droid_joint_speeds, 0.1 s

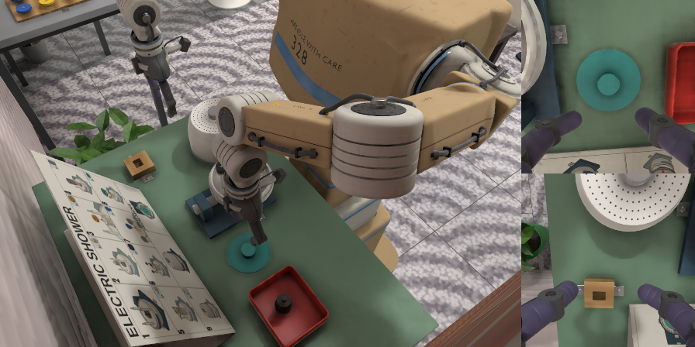R joints 128 25 -119 112 -67 25 85, 369 -208 187, 0 0 -100, 1 100 0, 50, tips 0 -34 146, 0 33 147. L joints 115 11 -117 104 -64 17 91, 370 132 115, -1 0 -100, 1 100 0, 44, tips 0 31 146, 0 -30 146. Torso joints 462. Base. Camera 565 477 831, -33 -49 -80, -83 56 0

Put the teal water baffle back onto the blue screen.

[0.00, 0.00, 0.00, 0.00, 0.00, 0.00, 0.00, 0.60, 0.000, 0.000, 0.000, 0.000, 0.000, 0.000, -0.41, -0.07, -0.17, -0.16, 0.14, -0.36, -0.09, 0.65, 0.000, 0.000, 0.000, 0.000, 0.000, 0.000, 0.000, 0.000, 0.000, 0.00]
